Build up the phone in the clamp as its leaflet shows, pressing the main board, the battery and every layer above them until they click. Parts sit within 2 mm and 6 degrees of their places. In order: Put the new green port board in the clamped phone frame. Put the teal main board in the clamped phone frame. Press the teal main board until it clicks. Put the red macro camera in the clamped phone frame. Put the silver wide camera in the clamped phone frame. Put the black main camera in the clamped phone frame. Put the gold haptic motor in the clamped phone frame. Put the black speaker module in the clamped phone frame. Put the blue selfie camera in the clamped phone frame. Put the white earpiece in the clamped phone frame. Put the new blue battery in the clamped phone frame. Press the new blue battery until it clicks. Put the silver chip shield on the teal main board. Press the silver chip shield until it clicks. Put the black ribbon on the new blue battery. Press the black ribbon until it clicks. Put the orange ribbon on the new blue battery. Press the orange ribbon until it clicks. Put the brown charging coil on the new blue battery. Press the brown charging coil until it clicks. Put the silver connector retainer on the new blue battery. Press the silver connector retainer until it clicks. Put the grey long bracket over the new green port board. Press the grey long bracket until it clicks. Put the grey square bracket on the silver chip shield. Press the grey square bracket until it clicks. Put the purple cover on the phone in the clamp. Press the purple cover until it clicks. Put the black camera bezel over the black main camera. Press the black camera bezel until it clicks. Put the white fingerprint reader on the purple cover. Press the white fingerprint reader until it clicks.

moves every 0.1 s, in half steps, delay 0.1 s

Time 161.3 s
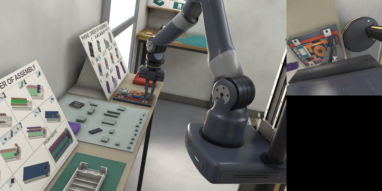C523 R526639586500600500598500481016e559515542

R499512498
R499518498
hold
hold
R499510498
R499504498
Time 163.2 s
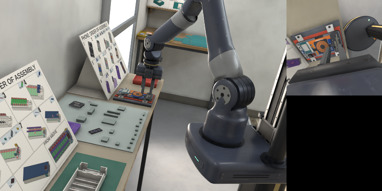C523 R519635582500600500598500481035e556514537

R409498443500490500500
R410500445500476500500
R413500445498456501500
R415498446499442503500
R415498449499434503500
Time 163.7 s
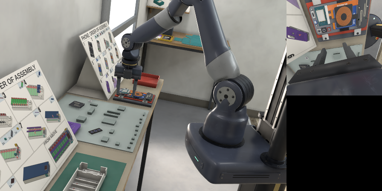C523 R495634567500600500600500505056e544517531

R414498452500434500500
R412500455500434500500
R411500461498434501500
R408500468498434501500
R407502473500436500500
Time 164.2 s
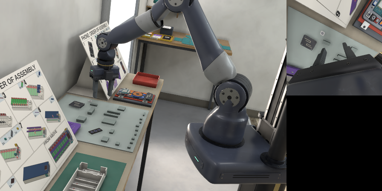C523 R470634555500600499578500563056e531525527

R411510478500436500500
R418522483498440501500
R447534490498456501500
R479536495501474502500
R497522499501488502500
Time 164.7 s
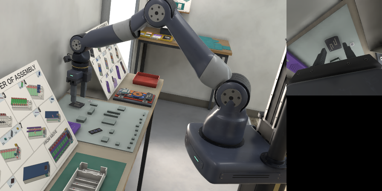C523 R451640551501600499538501593056e519538526

hold
R503500501
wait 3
R503498501
R503496501
hold
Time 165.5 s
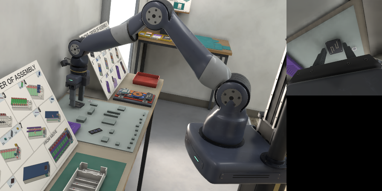C523 R451642551500600499535501594056e519538526

R503498501
hold
hold
R503506501
R503514501
hold
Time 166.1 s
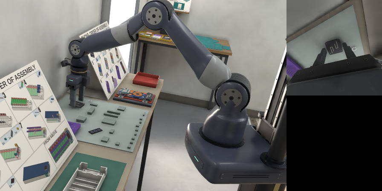C523 R451644551500600499535501594056e518539527

R502502499
hold
hold
R502498499500500500495
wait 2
R503498501500500500495
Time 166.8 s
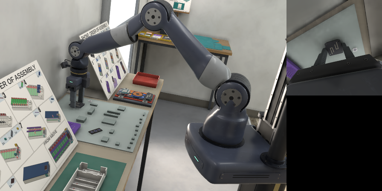C523 R451644551500600499535501594051e518539527

hold
hold
hold
R500498500500500500495
hold
hold
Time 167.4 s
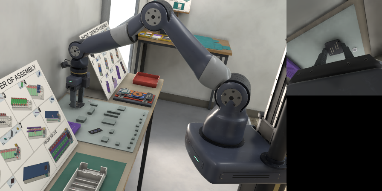C523 R451644551500600499535501594049e518540527

hold
R509474499501508502500
R523450499501518502500
R555448496498534501500
R589466496497550499500
R604482505500556500500
